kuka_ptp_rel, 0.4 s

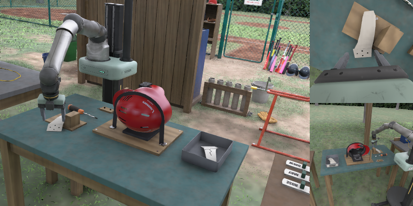R joints -20 70 4 58 -7 65 -8, 630 223 59, -18 -12 -98, -55 83 0, 78. Torso joints 538. Base. Camera 1495 1186 656, -83 -42 -37, -48 87 8

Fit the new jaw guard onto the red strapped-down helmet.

PTP_REL {A1 -0.11, A2 0.08, A3 0.01, A4 -0.20, A5 0.02, A6 0.12, A7 0.09}
